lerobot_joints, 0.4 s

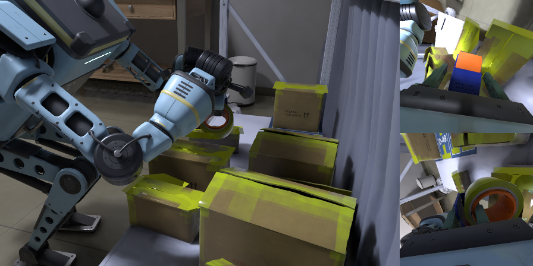R joints 98 16 -43 100 75 -84 -118, 589 30 576, 0 71 -70, -1 -70 -71, 33. L joints 84 22 -39 121 70 -86 69, 502 -1 548, 1 -72 -70, -1 70 -72, 85. Torso joints 31. Base. Camera 676 -904 899, -14 91 -40, 99 15 0
{"right_j1.pos": 98.5, "right_j2.pos": 15.9, "right_j3.pos": -42.6, "right_j4.pos": 99.5, "right_j5.pos": 75.4, "right_j6.pos": -84.3, "right_j7.pos": -117.9, "right_grip.pos": 30, "left_j1.pos": 84.1, "left_j2.pos": 22.1, "left_j3.pos": -38.8, "left_j4.pos": 120.9, "left_j5.pos": 70.1, "left_j6.pos": -86.1, "left_j7.pos": 68.7, "left_grip.pos": 77, "t1.pos": 30.7, "forward.pos": 0.0, "left.pos": 0.0, "turn_left.pos": 0.0}

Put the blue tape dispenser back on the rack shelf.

{"right_j1.pos": 98.0, "right_j2.pos": 16.4, "right_j3.pos": -42.4, "right_j4.pos": 100.6, "right_j5.pos": 74.9, "right_j6.pos": -84.1, "right_j7.pos": -116.2, "right_grip.pos": 0, "left_j1.pos": 87.6, "left_j2.pos": 27.0, "left_j3.pos": -31.5, "left_j4.pos": 124.5, "left_j5.pos": 79.8, "left_j6.pos": -91.0, "left_j7.pos": 70.8, "left_grip.pos": 77, "t1.pos": 30.7, "forward.pos": 0.0, "left.pos": 0.2, "turn_left.pos": 0.0}
